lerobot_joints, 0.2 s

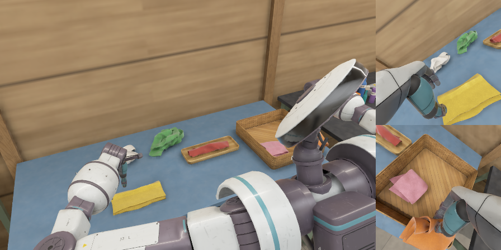R joints 78 62 -49 74 73 -90 6, 697 -586 937, -54 1 -84, 84 1 -54, 2, tips 13 37 154, 30 56 153, 9 63 155. L joints 76 73 -59 108 57 -59 39, 718 432 971, 1 0 -100, -100 0 -1, 59, tips 21 -18 153, 30 -98 155, 6 -98 155. Torso joints 483. Base. Camera -343 499 1898, 78 -29 -55, -38 -93 -4
{"right_j1.pos": 77.6, "right_j2.pos": 62.0, "right_j3.pos": -49.3, "right_j4.pos": 74.4, "right_j5.pos": 72.6, "right_j6.pos": -89.7, "right_j7.pos": 6.0, "right_grip.pos": 2, "right_thumb_x.pos": 13.1, "right_thumb_y.pos": 36.5, "right_thumb_z.pos": 153.9, "right_index_x.pos": 29.7, "right_index_y.pos": 55.7, "right_index_z.pos": 152.5, "right_middle_x.pos": 8.7, "right_middle_y.pos": 62.8, "right_middle_z.pos": 154.9, "left_j1.pos": 76.2, "left_j2.pos": 72.6, "left_j3.pos": -58.5, "left_j4.pos": 107.8, "left_j5.pos": 56.8, "left_j6.pos": -59.0, "left_j7.pos": 38.8, "left_grip.pos": 50, "left_thumb_x.pos": 21.3, "left_thumb_y.pos": -18.3, "left_thumb_z.pos": 153.3, "left_index_x.pos": 29.8, "left_index_y.pos": -97.9, "left_index_z.pos": 154.6, "left_middle_x.pos": 5.9, "left_middle_y.pos": -98.2, "left_middle_z.pos": 154.8, "t1.pos": 483.1, "forward.pos": 0.0, "left.pos": 0.0, "turn_left.pos": 0.0}

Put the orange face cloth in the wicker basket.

{"right_j1.pos": 80.5, "right_j2.pos": 58.7, "right_j3.pos": -52.0, "right_j4.pos": 69.0, "right_j5.pos": 71.2, "right_j6.pos": -91.0, "right_j7.pos": 4.4, "right_grip.pos": 0, "right_thumb_x.pos": 25.5, "right_thumb_y.pos": 77.7, "right_thumb_z.pos": 138.4, "right_index_x.pos": 28.2, "right_index_y.pos": 38.2, "right_index_z.pos": 143.8, "right_middle_x.pos": 6.9, "right_middle_y.pos": 49.7, "right_middle_z.pos": 148.5, "left_j1.pos": 76.0, "left_j2.pos": 72.6, "left_j3.pos": -58.6, "left_j4.pos": 107.7, "left_j5.pos": 56.8, "left_j6.pos": -58.8, "left_j7.pos": 38.8, "left_grip.pos": 50, "left_thumb_x.pos": 21.4, "left_thumb_y.pos": -18.0, "left_thumb_z.pos": 153.3, "left_index_x.pos": 29.8, "left_index_y.pos": -98.1, "left_index_z.pos": 154.6, "left_middle_x.pos": 5.9, "left_middle_y.pos": -97.9, "left_middle_z.pos": 154.8, "t1.pos": 484.0, "forward.pos": 0.0, "left.pos": 0.0, "turn_left.pos": 0.0}
